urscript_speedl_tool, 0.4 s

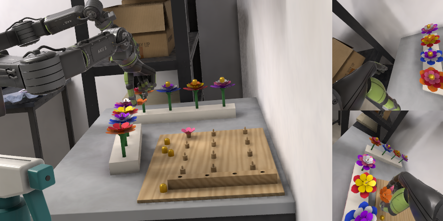R -113 320 1475, 1 100 0, 50 0 87, 25, tips 15 19 124, 15 74 126, 6 44 72, -10 40 64, -21 39 59. L -185 247 1926, 0 100 0, -80 0 -60, 96, tips 15 12 123, 21 -106 124, 4 -106 125, -13 -107 122, -28 -104 102. Base. Camera 482, -2 24 97, 100 10 0

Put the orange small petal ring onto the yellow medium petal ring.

speedl(in_tool([0.106, 0.042, -0.020, 0.00, -0.01, -0.05]), a=5) # right
rq_move(196) # right
set_thumb([0.000, 0.000, 0.000]) # right
set_index([0.000, 0.000, 0.000]) # right
set_middle([0.000, 0.000, 0.000]) # right
set_ring([0.000, 0.000, 0.000]) # right
set_little([0.000, 0.000, 0.000]) # right
speedl(in_tool([0.000, 0.000, 0.000, 0.00, 0.00, 0.00]), a=5) # left
rq_move(0) # left
set_thumb([0.000, 0.000, 0.000]) # left
set_index([0.000, 0.000, 0.000]) # left
set_middle([0.000, 0.000, 0.000]) # left
set_ring([0.000, 0.000, 0.000]) # left
set_little([0.000, 0.000, 0.000]) # left
set_base([0.000, 0.000, 0.000])
